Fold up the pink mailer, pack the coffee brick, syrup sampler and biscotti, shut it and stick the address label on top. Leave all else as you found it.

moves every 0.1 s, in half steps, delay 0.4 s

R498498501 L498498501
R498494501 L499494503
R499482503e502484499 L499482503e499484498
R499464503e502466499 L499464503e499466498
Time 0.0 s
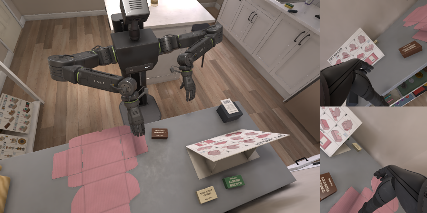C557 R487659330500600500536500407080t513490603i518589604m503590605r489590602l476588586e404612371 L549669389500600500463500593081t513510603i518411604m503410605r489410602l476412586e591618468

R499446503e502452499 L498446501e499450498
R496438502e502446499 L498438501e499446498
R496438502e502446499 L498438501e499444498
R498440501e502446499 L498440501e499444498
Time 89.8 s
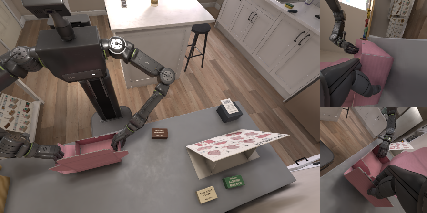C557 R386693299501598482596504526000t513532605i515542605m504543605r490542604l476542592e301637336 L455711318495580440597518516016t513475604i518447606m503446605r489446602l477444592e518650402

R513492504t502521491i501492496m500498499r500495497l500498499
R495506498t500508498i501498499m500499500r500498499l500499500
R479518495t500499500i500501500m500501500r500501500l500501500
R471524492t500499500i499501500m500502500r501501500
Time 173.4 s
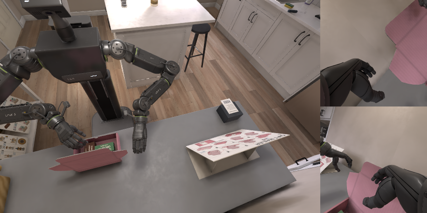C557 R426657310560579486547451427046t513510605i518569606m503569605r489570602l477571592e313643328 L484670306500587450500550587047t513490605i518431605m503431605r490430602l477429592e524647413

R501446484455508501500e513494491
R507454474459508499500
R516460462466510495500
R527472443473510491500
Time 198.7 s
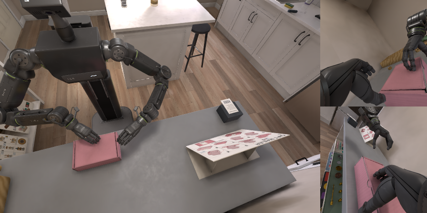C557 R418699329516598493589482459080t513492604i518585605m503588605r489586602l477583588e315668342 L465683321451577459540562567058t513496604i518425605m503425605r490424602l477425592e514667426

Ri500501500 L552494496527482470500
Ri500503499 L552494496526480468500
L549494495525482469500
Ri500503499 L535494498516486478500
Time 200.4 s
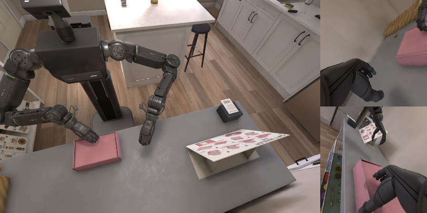C557 R418693329516598493589483459079t513492604i517584606m504584606r489586602l477584588e315667341 L494682322495595470531530590045t513488604i518432605m503431605r490433602l477432592e525645425

R444484448503484510500t499512500i500493499m500488500r500489500l500490500 L548498523473486496500t500501500i500501500m500502500
R437490443504482512500t499513500i500489500m500488500r500488500 L553498524473484496500t500502500
R428490434503480514500t500512500i500487500m500488500r500488500l499493499 L565496529470480495500
R421490426504478516500t500510500i500488500m500490500r500488500l499498500 L576496533468476494500
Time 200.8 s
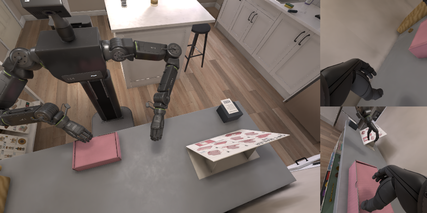C557 R413685325513599494592486463058t513504604i517576606m503575605r489577602l477572593e312660337 L506681325503587451521548585036t513484604i518436605m503436605r490436602l477434591e526634436

R416490420504476516500t500503500i500490500m500495500r500494500l500497500 L580498533465474493500
R412488417504476516500t500503500i500495500m500496500r500495500l500497500 L579500531463474494500
R412488417504474516500t500501500i500499500m500499500 L578500529463474494500
R419490427504478516500t501510498i500496499m500496499 L576500528463476494500
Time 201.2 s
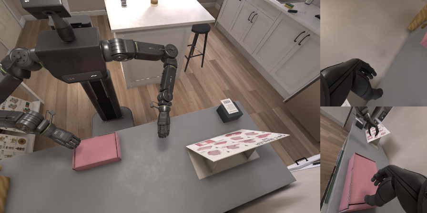C557 R401683314506600497596494473031t512518605i517564605m503561605r489563603l477562592e305651338 L516680329509577437515561578035t513484604i518437605m503437605r490436602l477434591e522642445

R448494452503484510500t500501500i500498500m500499500 L576500528463476494500
R475496477t501508498i500495499m500498499 L567500526466478495500
Rt500497501i500500501m500501501 L546500519476484497500
Ri500501500m500501500 L521500510
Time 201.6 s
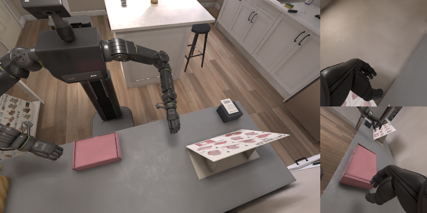C557 R386681300497600500599503487022t512522605i517558605m503556605r489556603l477558592e301645338 L530679333521562425506576565035t513485604i518437605m503437605r490436602l477434591e511660453

hold
hold
hold
hold
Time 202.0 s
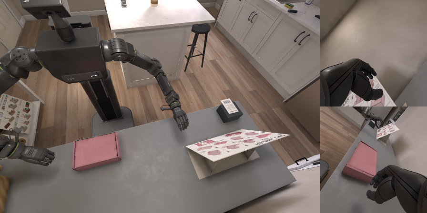C557 R381681296494600501600506493015t513527604i517554605m503555605r489556602l477558592e301643338 L541679336531548418502586551035t513485604i518437605m503437605r490436602l477434591e500674452

B500504503
B499513509
B498525518
B496536526
B495545533
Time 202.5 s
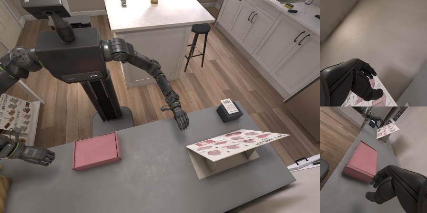C557 R381681296493600501599507492019t513524605i517556605m503555605r489556602l477558592e301643338 L541679336532547418502587550035t513485604i518437605m503437605r490436602l477434591e498676452

B494553539
B493559543
B493561545
B493561546
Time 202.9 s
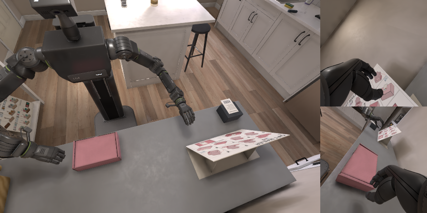C557 R396681298494600501600506497019t513524605i517556605m503555605r489556602l477558592e314643336 L554678347536547419499587550035t513485604i518437605m503437605r490436602l477434591e506676460

B493560544
B493556541
B494549536
B495540530
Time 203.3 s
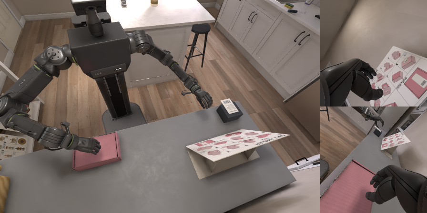C557 R435681310493600500599507510019t513524605i517556605m503555605r489556602l477558592e348643337 L585679377546547424493587550035t513485604i518437605m503437605r490436602l477434591e523676483

B497530522
R492502497500500500500 B499519514
hold
hold
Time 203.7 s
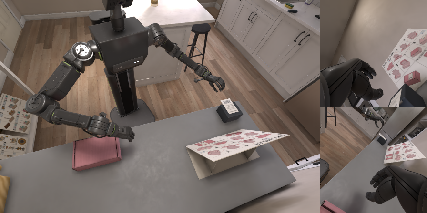C557 R471681326493600499597507522019t513524605i517556605m503555605r489556602l477558592e381643342 L612679411554547431487587548035t513485604i518437605m503437605r490436602l477434591e537676509

hold
hold
hold
hold
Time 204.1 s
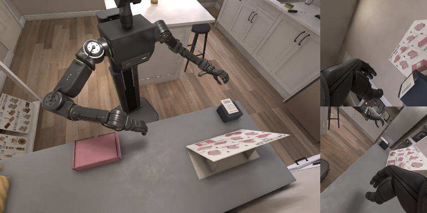C557 R484681333493600498596507526019t513524605i517556605m503555605r489556602l477558592e394643344 L621679425558547433484587547035t513485604i518437605m503437605r490436602l477434591e541676518

hold
hold
L499500498
L505514488
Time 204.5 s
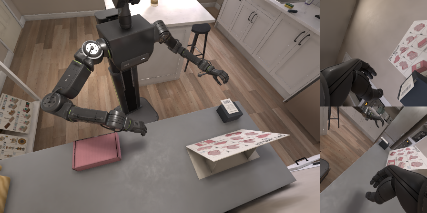C557 R483681332493600498596507526019t513524605i517556605m503555605r489556602l477558592e393643344 L620679424558547433485587548035t513485604i518437605m503437605r490436602l477434591e541676518

L510532477
L514544466
L515544463
L511530474
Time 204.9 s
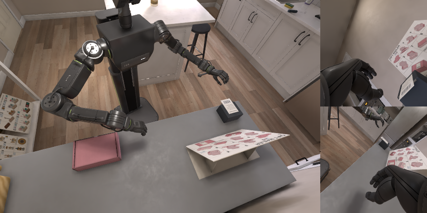C557 R483681332493600498596507526019t513524605i517556605m503555605r489556602l477558592e393643344 L620679424558547433485587548035t513485604i518437605m503437605r490436602l477434591e541676518

hold
L499504498
L498498501500498500500
hold
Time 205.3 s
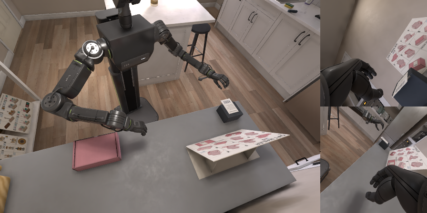C557 R483681332493600498596507526019t513524605i517556605m503555605r489556602l477558592e393643344 L623685419558547433485587547035t513485604i518437605m503437605r490436602l477434591e543680512

L498498501
hold
L501508497
L504522487
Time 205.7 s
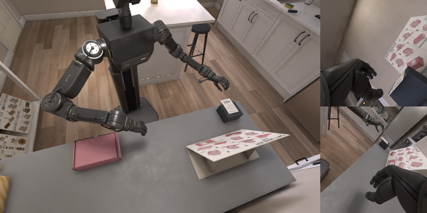C557 R483681332493600498596507526019t513524605i517556605m503555605r489556602l477558592e393643344 L623687417558547433485587548035t513485604i518437605m503437605r490436602l477434591e543681509

L509538478500502500500
L510546472
L511544469
L510536468
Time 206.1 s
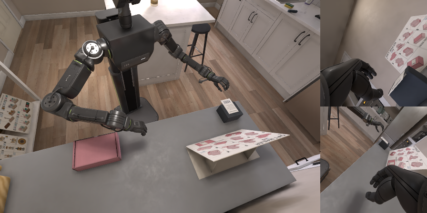C557 R483681332493600498596507526019t513524605i517556605m503555605r489556602l477558592e393643344 L624688417558547434484587547035t513485604i518437605m503437605r490436602l477434591e543681509

L510524468
L510512468
L511504465
L511500465
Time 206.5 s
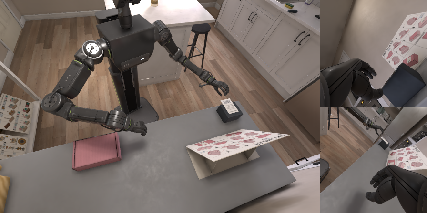C557 R483681332493600498596507526019t513524605i517556605m503555605r489556602l477558592e393643344 L626695412558547433485587547035t513485604i518437605m503437605r490436602l477434591e544684503

L509500470
hold
hold
hold
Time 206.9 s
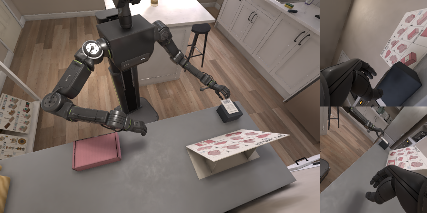C557 R483681332493600498596507526019t513524605i517556605m503555605r489556602l477558592e393643344 L628698405558547433485587547035t513485604i518437605m503437605r490436602l477434591e546685496

Lt500495500i500505500m500505500r500505500l500506500
L498498501
Li500505500m500505500l500506500
Lt500496500i500505500m500505500r500505500l500505500
Lt500497500i500505500m500505500r500505500l500505500
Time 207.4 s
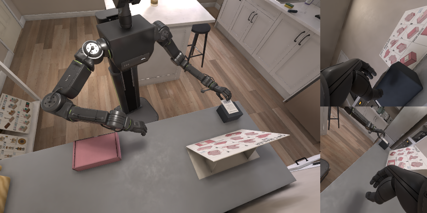C557 R483681332493600498596507526019t513524605i517556605m503555605r489556602l477558592e393643344 L629698402558547433485587548035t513485604i518437605m503437605r490436602l477434591e547686493

Lt500497500i500505500m500505500l500504500
Lt500496500i500505500m500505500r500505500l500504500
Lt500496500i500505500m500505500r500505500l500504500
Lt500496500i500505500m500505500l500504500
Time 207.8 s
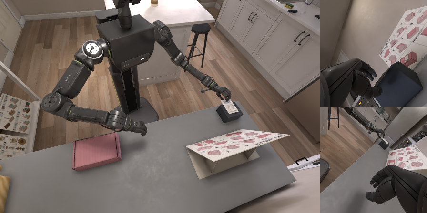C557 R483681332493600498596507526019t513524605i517556605m503555605r489556602l477558592e393643344 L629698402558547433485587548025t513480604i518443605m503443605r490442602l477441591e547686493

Lt500496500i500506500m500505500r500505500l500504500
Lt500496500i500506500m500505500r500505500l500504500
Lt500496500i500506500m500505500r500505500l500504500
Lt500496500m500505500r500505500l500504500
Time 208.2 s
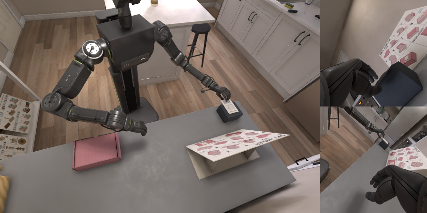C557 R483681332493600498596507526019t513524605i517556605m503555605r489556602l477558592e393643344 L629698402558547433485587548014t513476604i518449606m503449605r490448602l477446591e547686493

Lt500496500i500502499r500504500l500504500
Lt500495500i500501499l500504500
Lt500498500i500503499r500503500l500504500
Lt501490496i499508497m500503498r500505500l500506500
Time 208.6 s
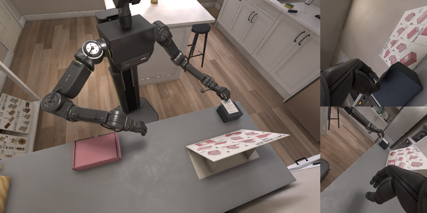C557 R483681332493600498596507526019t513524605i517556605m503555605r489556602l477558592e393643344 L629698402558547433485587548004t513471604i518455606m503455606r490454602l477451591e547686493

Lt502481492i499512495m501505497
Lt502476489i498514494m501506497l500503500
hold
Lt502479491
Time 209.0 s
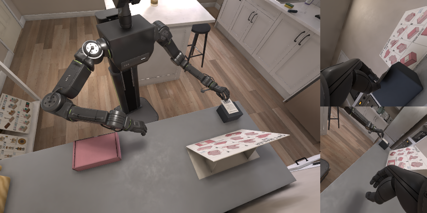C557 R483681332493600498596507526019t513524605i517556605m503555605r489556602l477558592e393643344 L629698403558547433485587548001t513471605i518456606m503458606r490458602l477456591e547686493

Lm500505497
Li495513494
hold
hold
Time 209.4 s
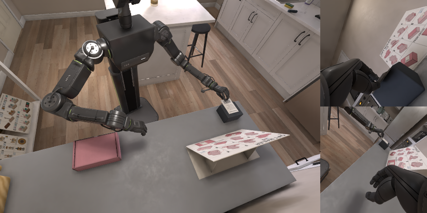C557 R483681332493600498596507526019t513524605i517556605m503555605r489556602l477558592e393643344 L629697402558546433485587547000t514468604i521458605m504459605r490462602l477460592e547685492

L496492505
L496482509
L494472514r501503498
L492466520
L490458523i499511495r501504498
L491454525t501486494i499506497m500502499r500501499
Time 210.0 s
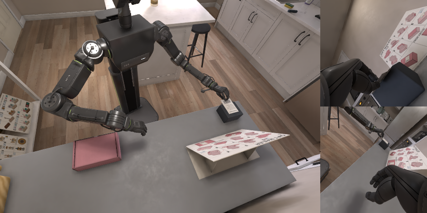C557 R483681332493600498596507526019t513524605i517556605m503555605r489556602l477558592e393643344 L629697402558546433485587547000t513468604i518458605m503459605r490462602l477460592e547686493

L490450528r500499500
L489446535i501507497r499498501
L486442539t502487495i500509496m501503498
L485440541m501504498
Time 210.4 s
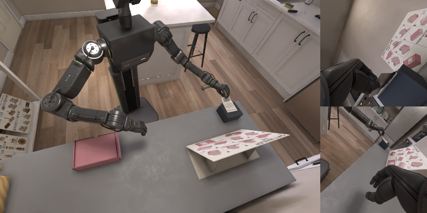C557 R483681332493600498596507526019t513524605i517556605m503555605r489556602l477558592e393643344 L628692405558547433485587548000t513468604i517460605m503460604r490464601l477460592e548684497

L484440540t502486495i500511496r500501499
L485444537t502483493i500512495m500505498r501502499
L489460526t502481491i500513494m500505497
hold
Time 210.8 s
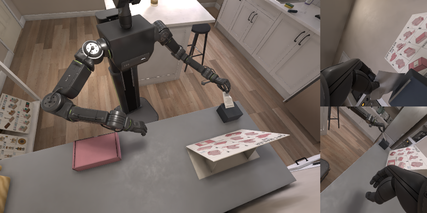C557 R483681332493600499596507526019t513524605i517556605m503555605r489556602l477558592e393643344 L626683410558547433484586548000t513467603i516458605m503459605r490462602l477460592e548680505

Lt502484493i501512495m501504498
Lt500487495i497508497r500499500
Lt499487495
hold
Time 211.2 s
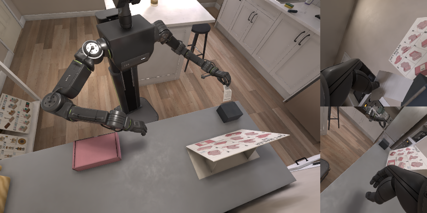C557 R483681332493600498596507526019t513524605i517556605m503555605r489556602l477558592e393643344 L624674417558547433484586548000t513467604i515458605m503460605r490464601l477460592e548675513

B499498500
B498491500
B496482501
B493472501
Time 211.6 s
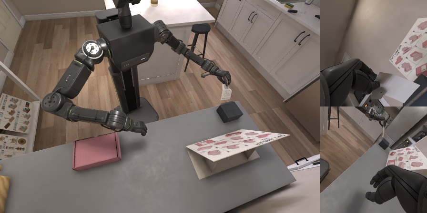C557 R483681332493600498596507526019t513524605i517556605m503555605r489556602l477558592e393643344 L624673417558547433485587548000t513467604i519459605m504458605r490463601l477460592e548674514

B490463502
B488454502
B487448502
B486442502
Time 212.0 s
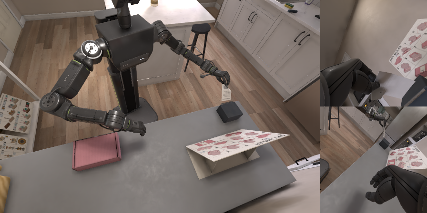C557 R481681331493600498596508527019t513524605i517556605m503555605r489556602l477558592e390643343 L621674416558547433484587547000t513467604i517459605m504459605r490463601l477460592e544674513

B485438502
B484435503
B483433503
B483433503
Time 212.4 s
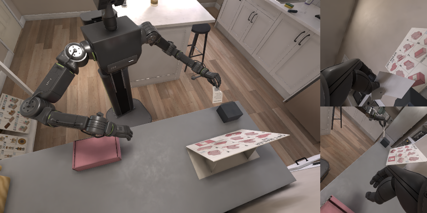C557 R462681324493600498596507527019t513524605i517556605m503555605r489556602l477558592e372643335 L603673410558547433484587547000t513467604i517459605m504459605r490463601l477460592e526674506

B483435502
B484438502
B486442502
B487448502
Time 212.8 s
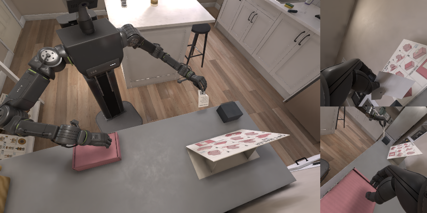C557 R437681313493600498596507528019t513524605i517556605m503555605r489556602l477558592e347643324 L577674400559547434484587547000t513467604i517459605m504459605r490463601l477460592e499674496

B489455502
B491462502
B493471501
B495481501
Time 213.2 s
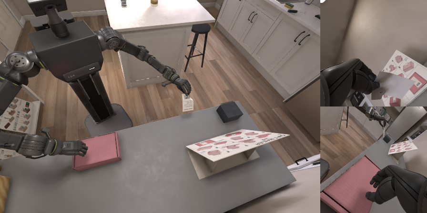C557 R411681303493600498596507528019t513524605i517556605m503555605r489556602l477558592e322643313 L551673391559547434484587547000t513467604i517459605m504459605r490463601l477460592e473674486

B497491500
Lt501487495i500507497r500501499
hold
hold
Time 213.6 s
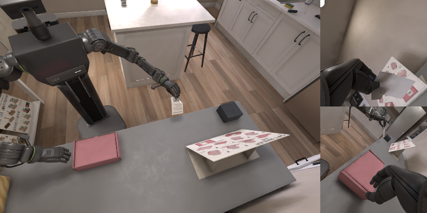C557 R396681296493600498595507529019t513524605i517556605m503555605r489556602l477558592e307643306 L535673384560547435484587547000t513467604i517459605m504459605r490463601l477460592e457674480

Li499505498r500498501
L496496500
hold
hold
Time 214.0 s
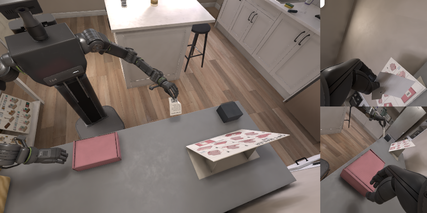C557 R395681296493600498595507529019t513524605i517556605m503555605r489556602l477558592e305643305 L533674384559547435483587547000t513468604i518460605m504459605r490464600l477460592e454674479

L463494476503496501500
L427490450505492504500
L397486432507488505500
L389484425507486505500t502484494i499506498m500506497r500501499
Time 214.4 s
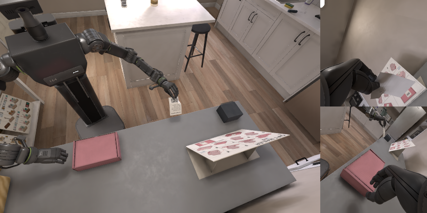C557 R394681295493600498595507529019t513524605i517556605m503555605r489556602l477558592e304643305 L533673384559547435483587547000t513468604i518460605m504459605r490462601l477460592e454674479

L388484423506486503500t502482492i499507497
L389484425506486503500t502480491i499509496m500507496
L392484425507488505500t502481492r500499501
L391484424507488505500i498511495e450550411
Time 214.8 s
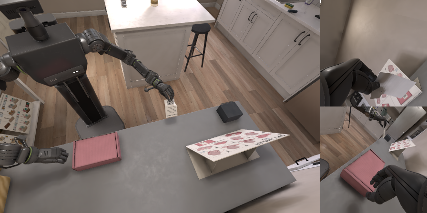C557 R394681296493600498595507529019t513524605i517556605m503555605r489556602l477558592e304643305 L524673378561550438480585549000t513468604i518460605m504459605r490462601l477460592e450679477

L391486424507488505500m502506497e445546402
L389486425507488505500
L389484425507488505500i501514494e440532394
L391484424507488505500i502516494r500501500e463518402
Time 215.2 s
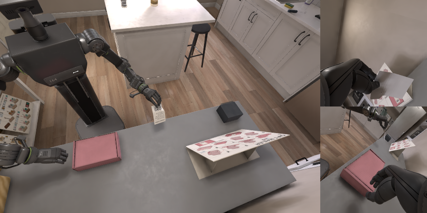C557 R394681295493600498595507529019t513524605i517556605m503555605r489556602l477558592e305643305 L505670365565554446473582550000t513466604i519458605m502459605r490463600l477460592e440690465

L392486425507488505500e490508411
L393490427507488505500t500483492i499513494m500507496e507500413
L392494430507488505500e497496411
L390498431i499511496e471496414
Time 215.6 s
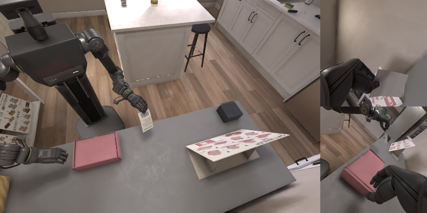C557 R394681295493600498595507529019t513524605i517556605m503555605r489556602l477558592e304643305 L486668352567558454467579552000t514465603i515457605m504460605r490462601l477460592e430697448

L388504436498504501500t499482492i498510496m502505497e458498441
L387508439491518496500e462500470
L387514443487528493500t499481492i495508497m502506497e492498488
L390522444485532492500m501508496e512498494
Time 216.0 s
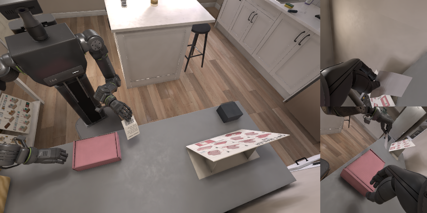C557 R394681295493600498595507529019t513524605i517556605m503555605r489556602l477558592e304643305 L467667339569562462461576552000t514466604i519459605m502460605r490462601l477460592e427698432

L390528444485534492500e512498494
L390532444485534492500t500482492i497510496m500508495e503498492
L388532445485534492500
L393530450486534491500i498511495
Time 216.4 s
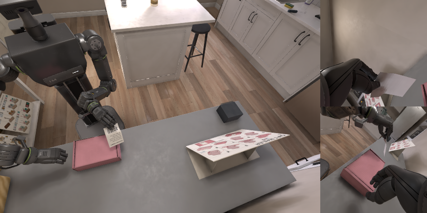C557 R394681295493600498595507529019t513524605i517556605m503555605r489556602l477558592e304643305 L448668328568559456465578552000t514467604i521459605m504459605r490463601l477460592e421698425

L424520467490524494500i500513494m502505497
L462512484
Li502515493
Lt498489495i501510496m501504498
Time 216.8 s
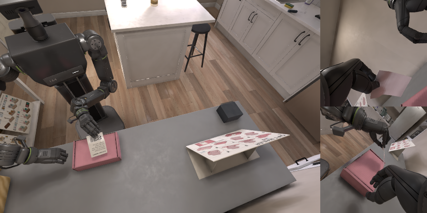C557 R394681295493600498595507529019t513524605i517556605m503555605r489556602l477558592e304643305 L428672318561551440479584550000t513466604i516458605m502460605r490463601l477460592e422698423

Li500509497
L499500503500502500500i499508497
Li498507497
hold
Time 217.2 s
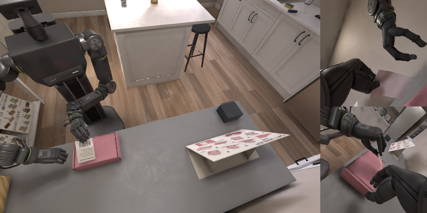C557 R394681295493600498595507529019t513524605i517556605m503555605r489556602l477558592e304643305 L418675313556547432486587548000t514466604i517458605m503460604r490463601l477460592e420697421

L509504504
L525516505
L529526508
L520532512
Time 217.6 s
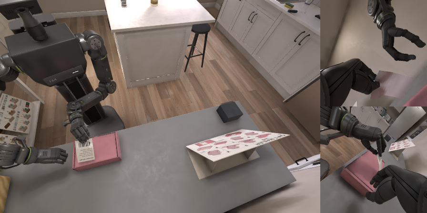C557 R394681295493600498595507529019t513524605i517556605m503555605r489556602l477558592e304643305 L418675313555547431487587548000t513467604i518458605m503459605r490463601l477460592e421697421

L505534518
L491536522
R513504507 L485536523
R536516517 L484536522
